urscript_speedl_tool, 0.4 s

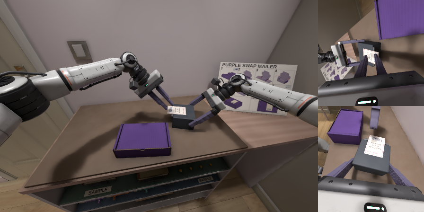R 162 375 430, -68 73 2, 4 0 100, 125. L 46 302 424, 64 76 -1, -76 64 0, 26. Base. Camera 435, 0 59 81, 100 0 0

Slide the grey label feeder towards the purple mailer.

speedl(in_tool([-0.004, -0.001, 0.002, 0.00, 0.00, 0.00]), a=5) # right
rq_move(36) # right
speedl(in_tool([0.000, -0.001, -0.001, 0.00, 0.00, 0.00]), a=5) # left
rq_move(204) # left
set_base([0.000, 0.000, 0.000])
